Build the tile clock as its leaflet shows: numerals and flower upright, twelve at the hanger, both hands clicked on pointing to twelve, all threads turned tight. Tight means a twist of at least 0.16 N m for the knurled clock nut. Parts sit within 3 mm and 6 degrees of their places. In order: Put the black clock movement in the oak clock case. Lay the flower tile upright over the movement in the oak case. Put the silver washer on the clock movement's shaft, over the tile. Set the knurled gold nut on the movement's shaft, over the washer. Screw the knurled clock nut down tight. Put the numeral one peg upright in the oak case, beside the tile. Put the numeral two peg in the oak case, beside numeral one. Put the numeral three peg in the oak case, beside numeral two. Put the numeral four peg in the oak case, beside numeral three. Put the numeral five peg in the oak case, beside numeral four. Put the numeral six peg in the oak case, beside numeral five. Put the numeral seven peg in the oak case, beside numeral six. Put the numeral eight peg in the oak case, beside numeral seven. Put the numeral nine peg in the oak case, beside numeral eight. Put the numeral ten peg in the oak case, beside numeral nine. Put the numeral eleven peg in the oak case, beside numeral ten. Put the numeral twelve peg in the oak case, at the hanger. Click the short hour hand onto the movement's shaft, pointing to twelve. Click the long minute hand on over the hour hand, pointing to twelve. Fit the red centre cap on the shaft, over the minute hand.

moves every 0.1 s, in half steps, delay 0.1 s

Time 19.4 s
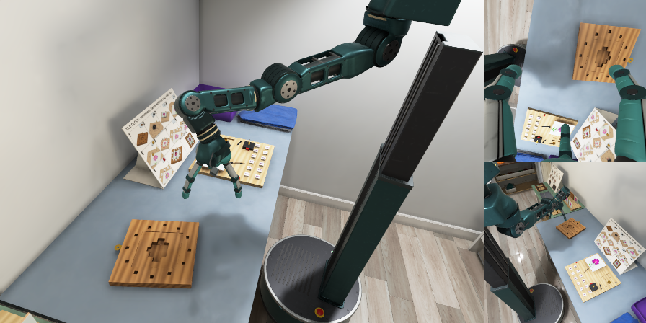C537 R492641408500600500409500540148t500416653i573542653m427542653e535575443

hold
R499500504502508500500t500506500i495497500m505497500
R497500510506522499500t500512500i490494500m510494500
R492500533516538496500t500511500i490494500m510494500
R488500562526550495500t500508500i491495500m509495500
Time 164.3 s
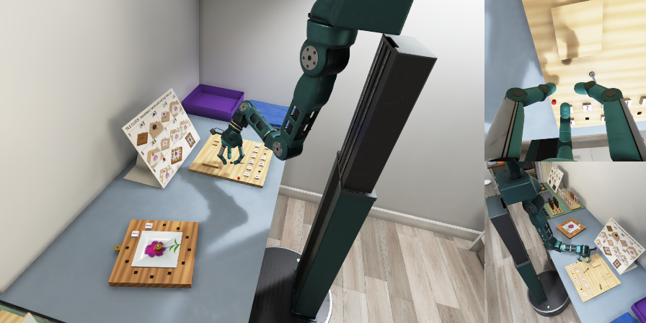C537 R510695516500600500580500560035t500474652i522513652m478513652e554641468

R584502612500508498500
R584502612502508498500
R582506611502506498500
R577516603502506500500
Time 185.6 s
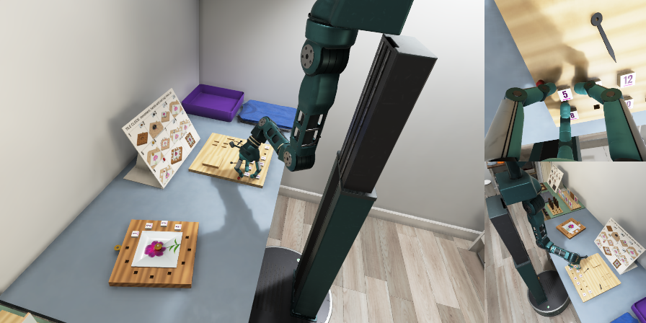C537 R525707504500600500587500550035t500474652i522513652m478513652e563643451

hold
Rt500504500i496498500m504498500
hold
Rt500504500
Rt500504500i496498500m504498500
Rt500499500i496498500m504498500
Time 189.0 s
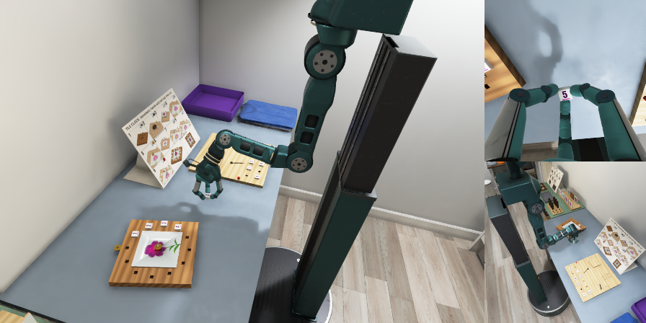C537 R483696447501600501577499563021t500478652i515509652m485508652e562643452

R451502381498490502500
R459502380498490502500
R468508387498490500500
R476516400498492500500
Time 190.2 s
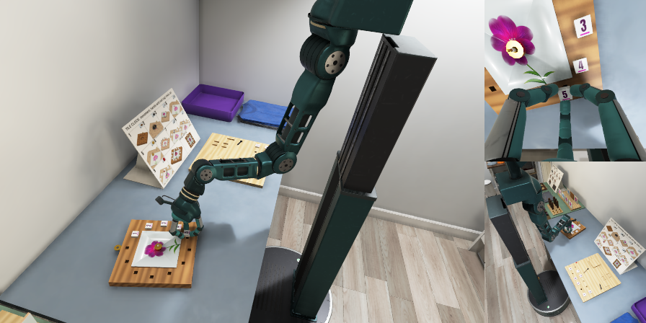C537 R472701411500600500570500572021t500478652i515509652m485508652e546641446

R500512500
R500514500498498500500
hold
hold
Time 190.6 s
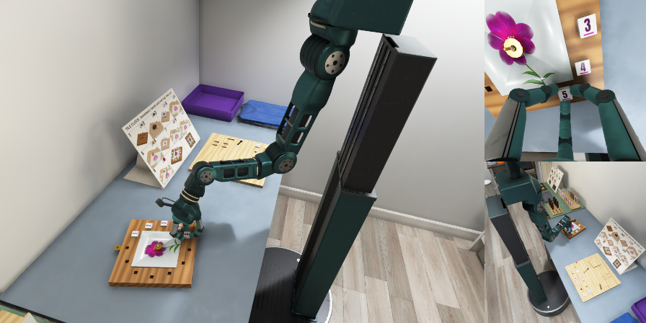C537 R472704411499600499568501573021t500478652i515509652m485508652e546641446

R500500500
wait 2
R500504500
R500506500
R500504500
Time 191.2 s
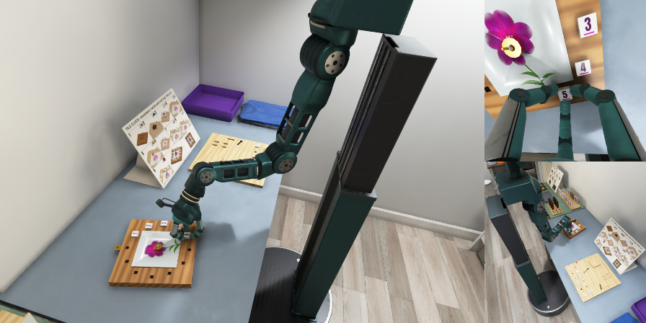C537 R472704411499600499568501573021t500478652i515509652m485508652e546641446

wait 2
Rt500504498i495498498m504497498
R500498500t500501500i499500500m501500500
Rt500499500i501500500m499500500
R500498500t500498500i501501500m499501500
R500496500t500498500i502501500m498501500
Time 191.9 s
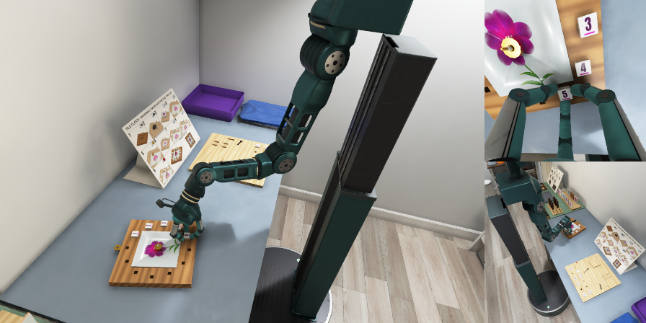C537 R472704411499600499568501573024t500476652i517510653m484509652e546641446

R500494502t500497500i502501500m497501500
R500478504t500497500i504502500m496502500
R506460513t500499500i504503500m495503500
R521458552502504500500i504502500
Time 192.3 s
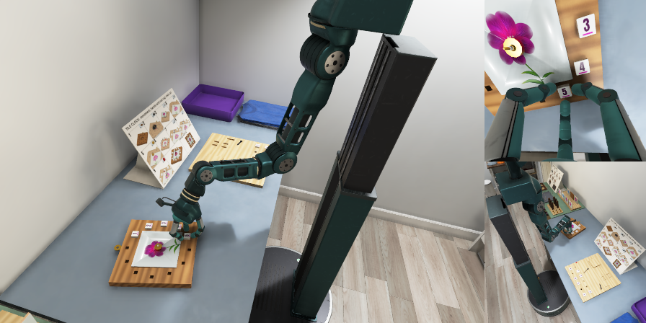C537 R472701412499600499568501573031t500473652i520511652m481511652e547641447

R537468590502506498500
R548482611502506498500
R551494621502508498500
R553500622502508498500
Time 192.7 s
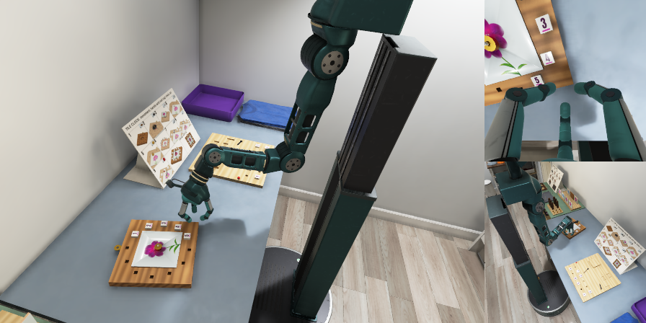C537 R480695432500600500571500570035t500474652i522513652m478513652e560643452

R555500620502508500500
R555502620502508500500
R555502620502508498500
R557502620502508498500
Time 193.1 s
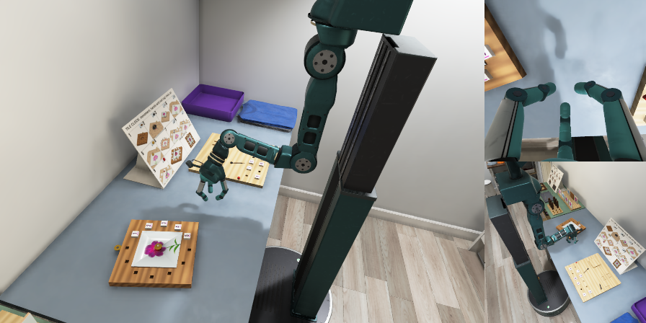C537 R492695458500600500575500566035t500474652i523513652m478513652e569642450

R559502620502508500500
R561502617502508500500
R561502617502508498500
R561500617502508498500
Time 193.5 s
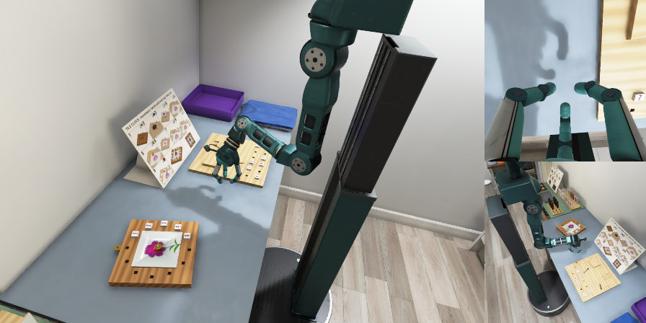C537 R505695484499600500579501561035t500474652i523513652m478513652e566643449

R563500617502508498500
R565502617502508498500
R565502617502508498500
R567500615502508498500
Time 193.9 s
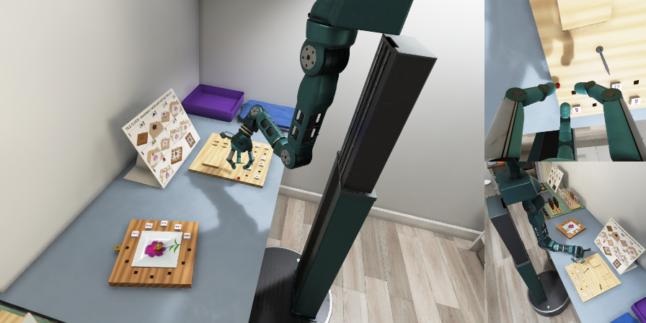C537 R519695509499600500583501556035t500474652i523513652m478513652e560642460

R569500614502508498500
R569500614502508498500
R571500614500508498500
R572500612500508498500
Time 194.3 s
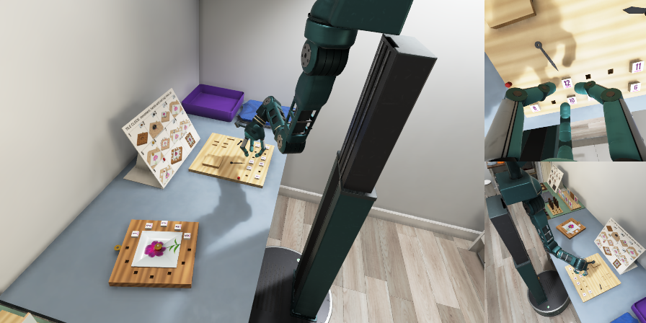C537 R534695534499600500586500551035t500474652i523513652m478513652e560638480

R570504608502508498500
R564516597502508498500
R555526584502506500500
R537534554502504500500
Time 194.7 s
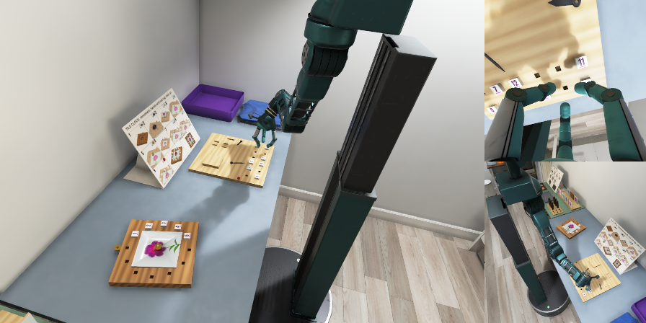C537 R549697556500600500589500545035t500474652i523513652m478513652e564627502

R517540524
R504540503
R500534500
R500520500
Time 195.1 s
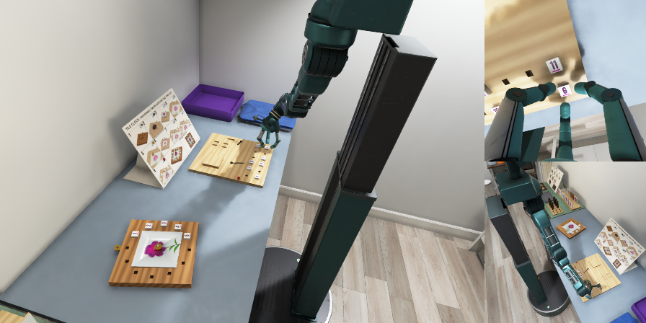C537 R553706561500600500590500544035t500474652i523513652m478513652e566620510

R500508500
Rm499500500
hold
Rt500502500i498499500m501499500
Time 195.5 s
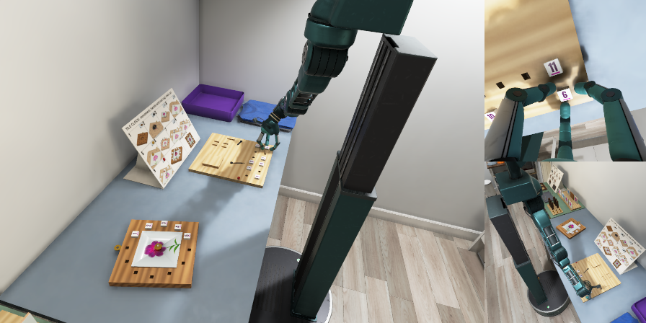C537 R553707561500600501590500545035t500474652i522513652m478513652e566619510

Rt500505500i496498500m504498500
hold
Rt500505500i496498500m504498500
Rt500505500i496498500m504498500
Rt500505500i496498500m504498500
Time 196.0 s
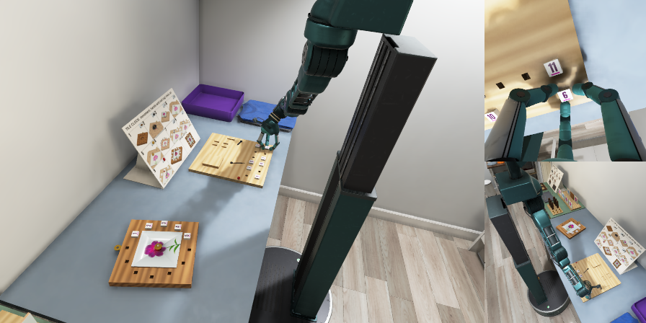C537 R553707562500600501590500545026t500478653i518510652m482511652e566619510

Rt500499500i496498500m499500500
Rt500502499i499499499m502499499
Rt500506497i495497497m506497497
Rt500510497i492495496m510494496
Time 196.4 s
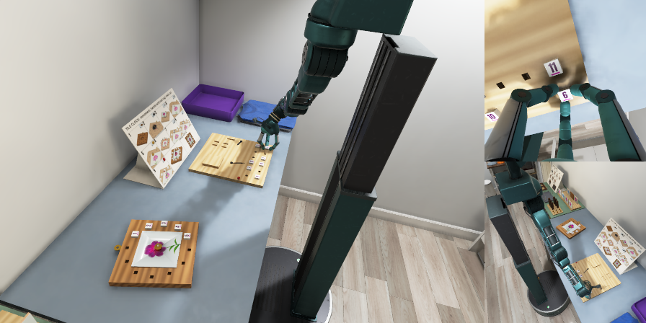C537 R553707562500600501590500545023t500479653i516509652m482510652e566619510

Rt500511496i490494495m512493495
hold
Rm511493494
hold
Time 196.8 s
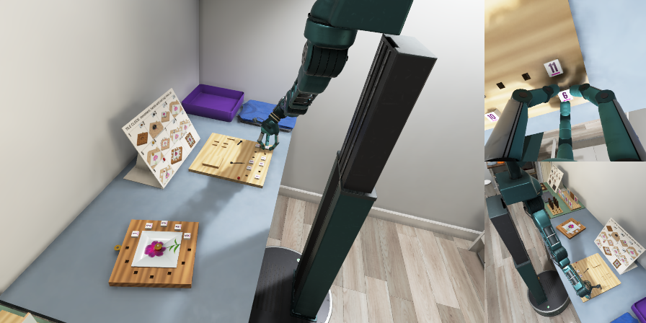C537 R553707562500600501590500545021t500480653i515509652m483510652e566619510

hold
hold
hold
R500476498
R495454491
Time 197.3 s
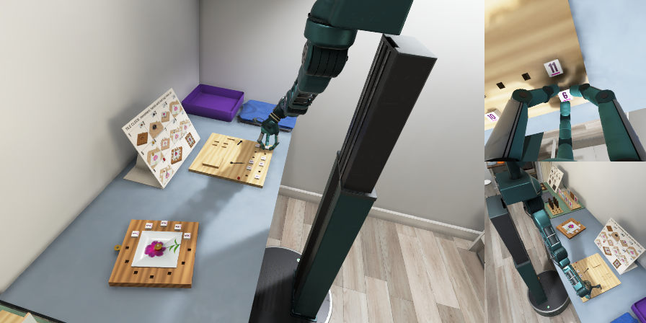C537 R553705562500600500590500544021t500480653i515509652m483510652e566621509

R473450465500498500500t500509496i492495496m510493495
R454458437498496500500t500510496i491495496m511493495
R439470415498496498500m511493495
R427486398500494500500m511493495
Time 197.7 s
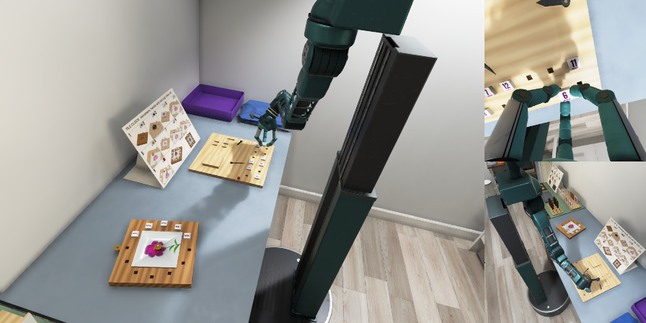C537 R544696550500600500589500546021t500480653i515509652m483510652e562632492

R421496387498494500500m511492494
R421500381498494500500
R425500380498494500500m511492494
R429500380498494500500m511492494
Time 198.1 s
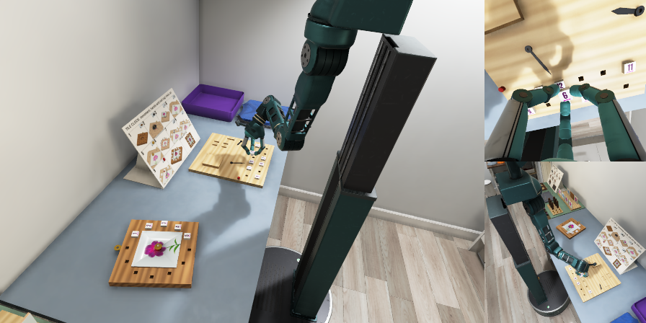C537 R527695525501600500586499550021t500480653i515509652m483510652e558641470

R431500380500494502500m511492494
R433502379500494502500m511492495
R434502377498494502500m511492495
R436500375498494502500m511492494
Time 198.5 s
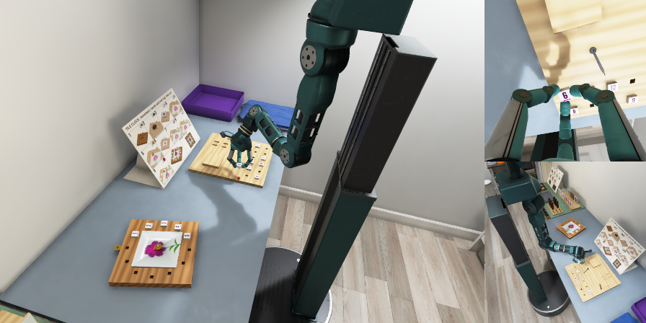C537 R512696498501600501584499554021t500480653i515509652m483510653e562643453

R438500377498494502500m511492494
R440500374498494502500m511492494
R442500374498494502500m510492494
R444500374498494502500m510492494
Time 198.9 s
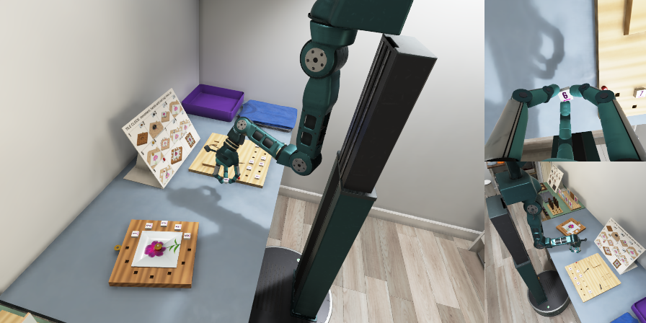C537 R499695471501600501581499558021t500480653i515509652m483510652e570642448

R448502371498494502500m510492494
R450500369498494502500m510492495
R452500369498494500500m510491495
R453500367496494500500m510491495
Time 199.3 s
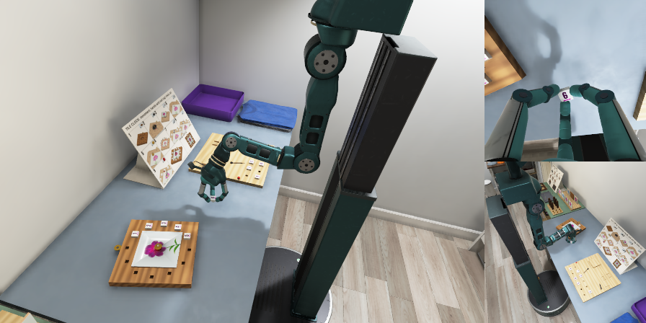C537 R488695443501600501579498562021t500480653i515509652m483510652e567643452

R455500366496494502500m511491494
R457500366498496502500m511491494
R462504370498496500500m510491494
R467512377498494500500m510491494
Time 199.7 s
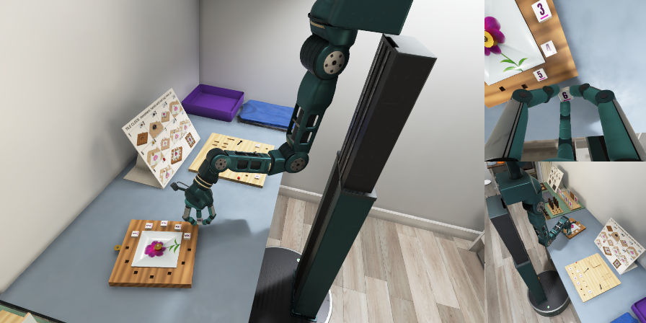C537 R479696414501600501576499565021t500480653i515509652m483510652e554642448

R474520402m510491494
R482526440498498502500m510491495
R492522471m510491495
R497510490m510491495
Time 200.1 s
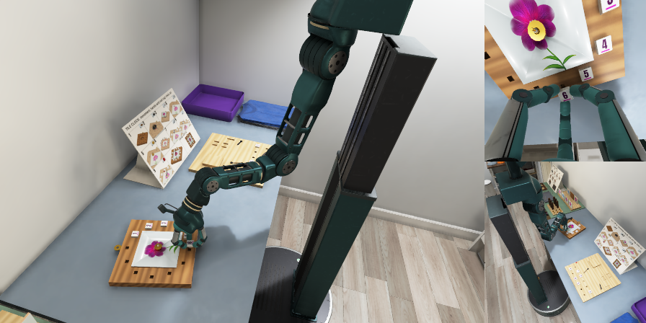C537 R475701399500600501575500566021t500480653i515508652m483510652e546641443

Rt500509497i494496497m509492495
Rt500507497i496497498m508493496
Rm508493496
R500502500m508493496
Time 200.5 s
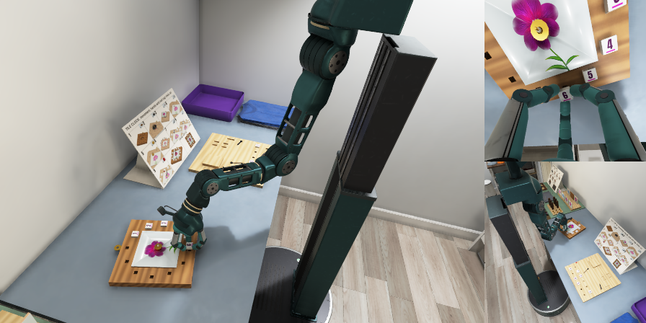C537 R475701399500600500575500566021t500480653i515509652m483510653e546640442

R500506500m507493496
R500514500500502498500m507493496
R500522500m508493496
R500522502t500508497m508492496
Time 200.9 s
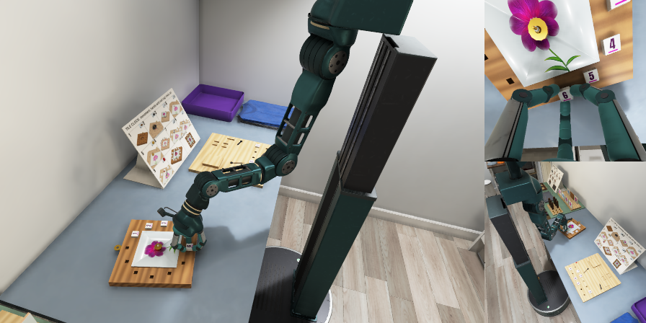C537 R475704399501600500575500566021t500480653i515509652m483510653e546640442

Rm508492496
R500502500t500507497m508492496
Rt500508497i494496497m509492495
Rm509491495
Rt500504498i497498498m505496497
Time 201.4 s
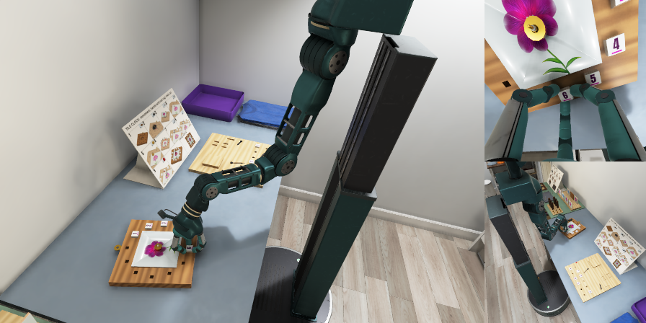C537 R475705399500600500575500566021t500480653i515509652m483510653e546640442

Rt500499500i500500501m500500501
R500500500i501501500m499500500
R500498500t500498500i501501500m498501500
Rt500498500i502501500m498501500
R500498500t500498500i503502500m498501500
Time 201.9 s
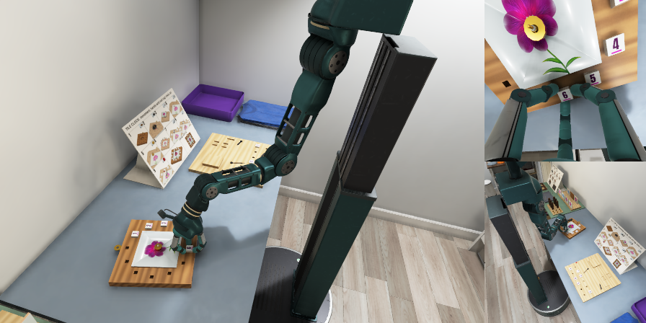C537 R475705399501600500575500566025t500478653i517510652m481511653e546640442

R500486502t500496500i505503500m496502500
R503466506i505503500
R510456533
R522462576
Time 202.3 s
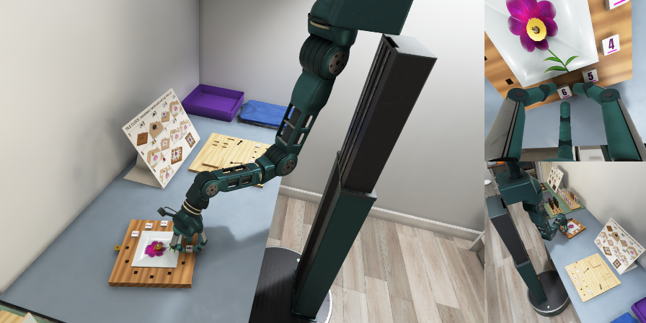C537 R475700400500600500575500566035t500474653i522512652m478513653e548641444

R531474607500502502500
R539488622
R544498626502502500500
R546500625
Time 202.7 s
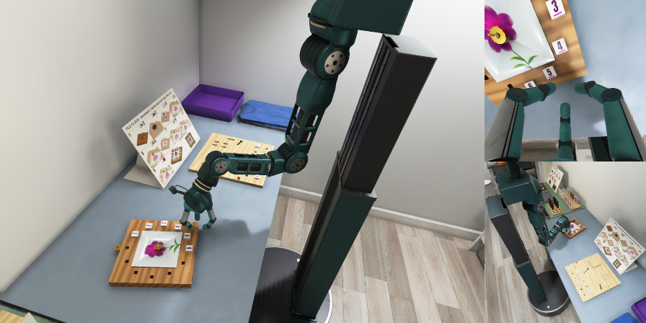C537 R483695424499600499576501565036t500473653i523513653m477513653e562643452

R548502623502502498500
R549502623
R551502623502502500500
R553502622
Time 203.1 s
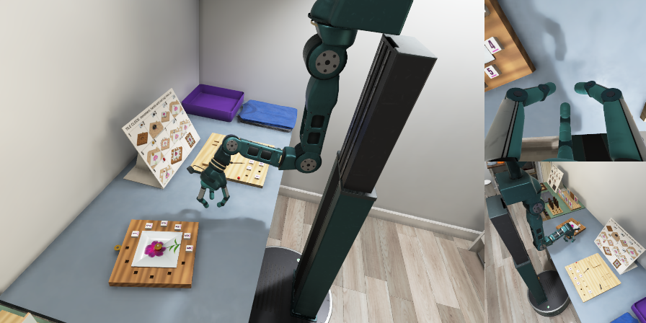C537 R494695451500600499577501564036t500473653i523513653m477513653e573642449

R555502622502502500500
R555502620502502498500
R557502620
R559500620502502498500
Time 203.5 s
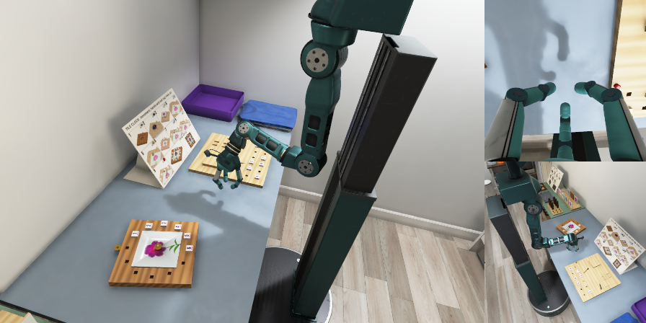C537 R506695477499600499578501563036t500473653i523513653m477513653e569642446

R563502619
R565504619502502498500
R564510613
R559520602502502498500
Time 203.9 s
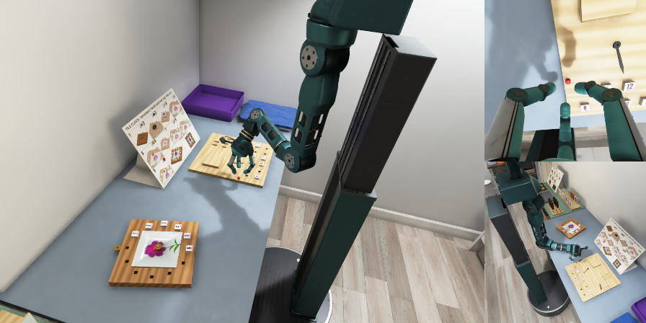C537 R520696502499600499579502561036t500473653i523513653m477513653e562643455

R546530577
R527536543
R510538519
R503538506
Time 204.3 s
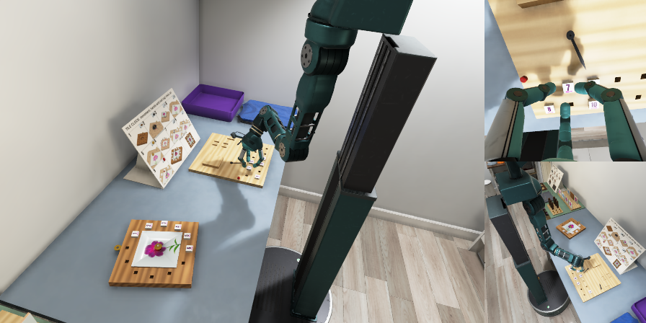C537 R528703516499600499579501561036t500473653i523513653m477513653e560642463

R500528500
R500512500
hold
hold
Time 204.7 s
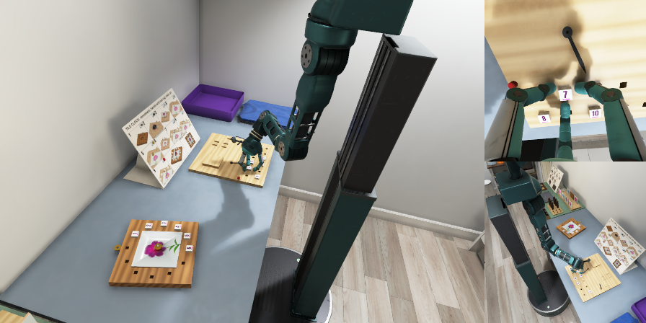C537 R528707516500600500579500561036t500473653i523513652m477513653e560642464

Rt500506500i496497500m505497500
R500502502
Rt500506500i496497500
Rt500506500i495497500m505497500
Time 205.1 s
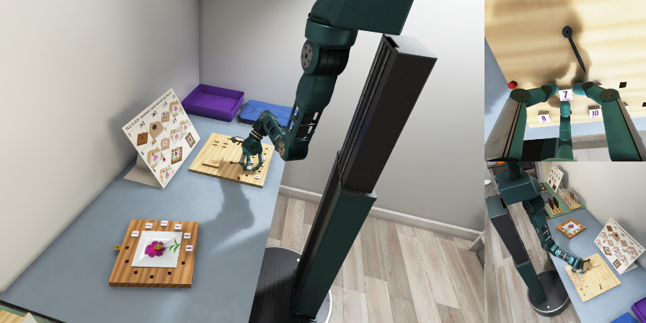C537 R528707516500600500579500561027t500478653i519511653m481511653e560642464

Rt500501500m505497500
Rt500500499i499500500m505497500
Rt500505498i496497498m503498498
Rt500510496i492495496m506496496
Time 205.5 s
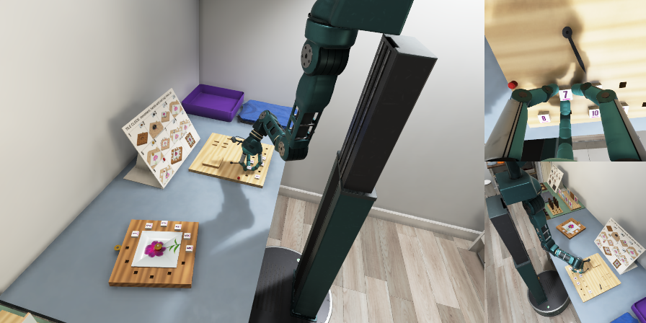C537 R528707516500600500579500561023t500479653i518510653m484509653e560642464

Rt500512495i488493494m510494494
hold
Ri489493494
Ri489493494
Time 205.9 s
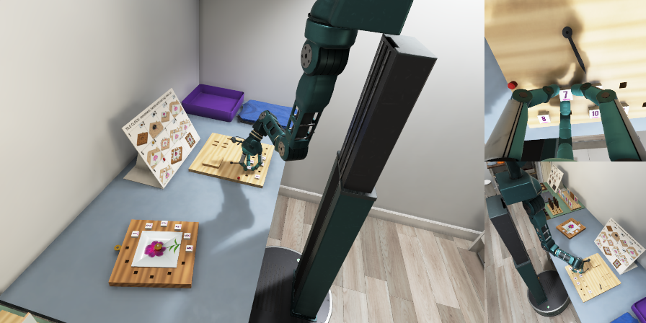C537 R528707516499600500579501561021t500481652i517510652m485509652e560642464

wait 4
R500478500
R493454493t500510496i489492495m509495496
R471448461500498500500t500508497i493494496m505496497
R451456428500496498500i492493496m506496497
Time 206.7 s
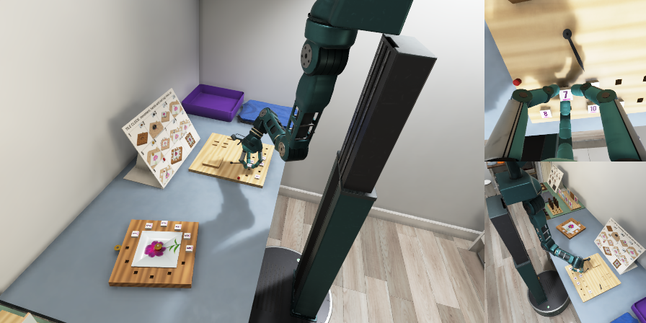C537 R527701515500600500579500561021t500481652i517510652m485509652e560642460

R436472405500494498500t500510496i490492495m507495496
R428486392500494500500t500511496i489492494m509494496
R430496388500494502500i489492494m508494496
R432500388498494502500i489491494
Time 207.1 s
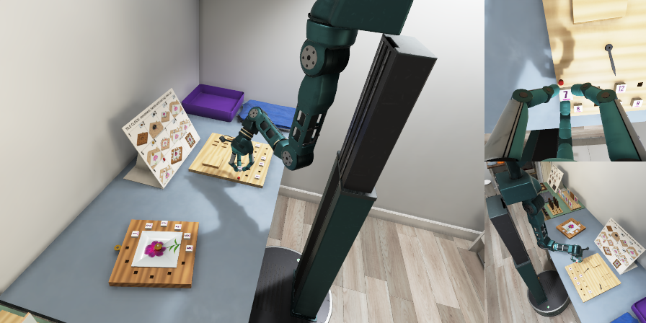C537 R513695493501600501576499564021t500481653i517510652m485509652e565643450

R433502385498492502500i489491494
R435500383498492502500i489491495
R439500383498494502500i489491495
R441500380498494502500i489491494
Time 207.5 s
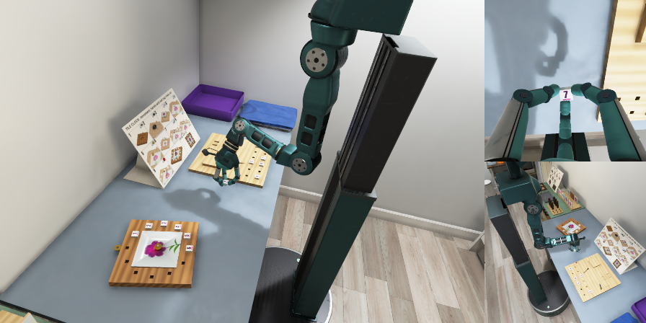C537 R498695468501600501573498569021t500481653i517510653m485509652e569642449

R445502378498494502500i489491494
R447500378498492502500i489491494
R451500377498492502500i489491494
R452500375496494502500i490491494
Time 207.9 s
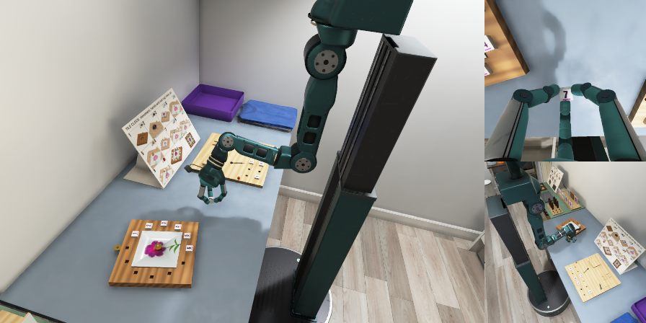C537 R487695442501600502569498572021t500481653i517510653m485509652e563643452

R456500372496494500500i490491494
R460500372498492500500i490490494
R464500371498492502500i490490494m508495496
R468502371498492502500i490490494m508495496
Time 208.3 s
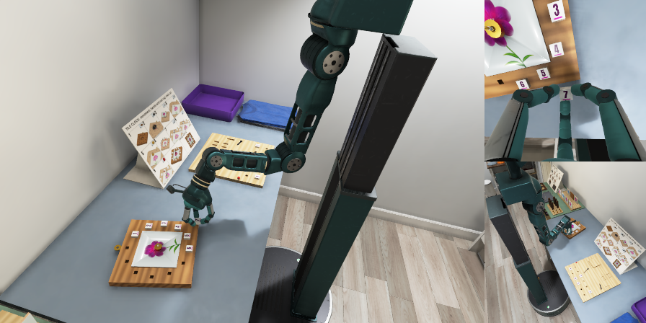C537 R478696414501600501565499576021t500481653i517510653m485509652e550641447

R473508380498494500500i490490493
R479514394498494500500i490490493
R487522427i490490494m507495496
R493526461i490490494m507495496
